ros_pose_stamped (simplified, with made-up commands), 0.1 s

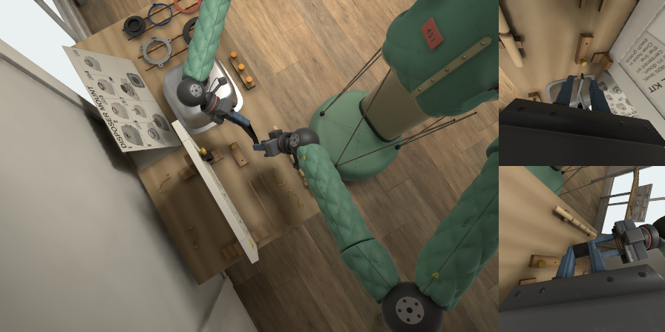R 630 -181 176, -51 64 -57, -42 40 82, 25. L 617 -88 149, 45 -43 -79, 88 3 48, 30. Base. Camera 769 112 1261, -7 -14 -99, -86 51 -1
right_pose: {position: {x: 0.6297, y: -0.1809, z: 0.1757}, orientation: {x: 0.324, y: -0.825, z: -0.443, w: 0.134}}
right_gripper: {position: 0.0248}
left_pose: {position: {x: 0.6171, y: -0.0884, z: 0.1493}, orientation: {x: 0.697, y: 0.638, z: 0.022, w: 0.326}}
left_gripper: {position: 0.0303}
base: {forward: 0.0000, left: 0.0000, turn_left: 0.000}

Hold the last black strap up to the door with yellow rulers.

right_pose: {position: {x: 0.6296, y: -0.1808, z: 0.1758}, orientation: {x: 0.324, y: -0.825, z: -0.443, w: 0.134}}
right_gripper: {position: 0.0002}
left_pose: {position: {x: 0.6090, y: -0.0732, z: 0.1631}, orientation: {x: 0.697, y: 0.638, z: 0.022, w: 0.326}}
